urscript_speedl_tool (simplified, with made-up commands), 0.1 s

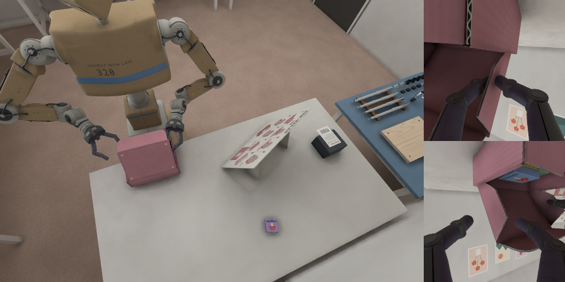R -436 870 420, 73 32 -60, 64 -5 76, 60, tips 0 -39 146, 0 38 147. L -174 905 454, -9 21 -97, 99 13 -6, 0, tips 0 8 145, 0 -7 147. Base. Camera 1023, 2 88 48, 100 -2 0

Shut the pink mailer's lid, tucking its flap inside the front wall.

right: speedl(in_tool([-0.084, -0.026, -0.053, -0.44, 0.37, -0.37]), a=5)
right: rq_move(133)
right: set_thumb([0.000, 0.000, 0.000])
right: set_index([0.000, 0.000, 0.000])
left: speedl(in_tool([0.000, 0.000, 0.000, 0.00, 0.00, 0.00]), a=5)
left: rq_move(255)
left: set_thumb([0.000, 0.000, 0.000])
left: set_index([0.000, 0.000, 0.000])
set_base([0.000, 0.000, 0.00])
